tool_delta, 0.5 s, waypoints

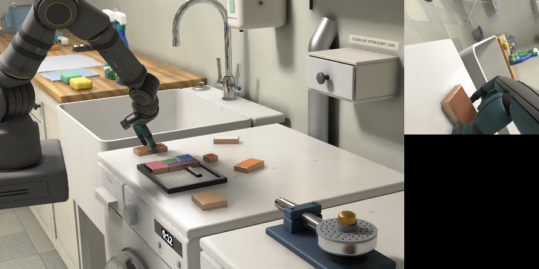R -159 508 1720, 27 95 15, -46 -1 89, 28, tips 13 10 105, 13 66 105, 5 37 62. Base. Camera 1373, -1 27 96, 100 4 0

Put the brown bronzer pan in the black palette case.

R500500500500500500482t501509499i501486498m500500497 B500500500
